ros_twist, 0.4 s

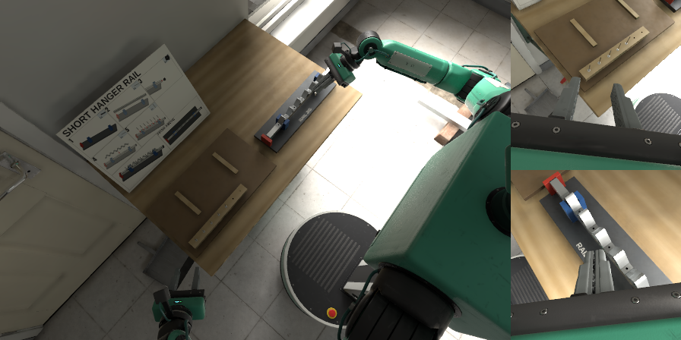R 526 -310 124, 34 61 -72, 87 -49 -1, 1. L 439 424 199, 49 -54 -68, -74 -67 0, 40. Base. Camera 297 324 1006, 22 -27 -94, -77 -63 0

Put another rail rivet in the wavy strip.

right_twist: {linear: {x: 0.024, y: -0.134, z: -0.033}, angular: {x: 0.01, y: 0.00, z: -0.02}}
right_gripper: {position: 0.000}
left_twist: {linear: {x: 0.000, y: -0.001, z: 0.000}, angular: {x: 0.00, y: 0.00, z: 0.00}}
left_gripper: {position: 0.040}
cmd_vel: {linear: {x: 0.000, y: 0.000}, angular: {z: 0.000}}
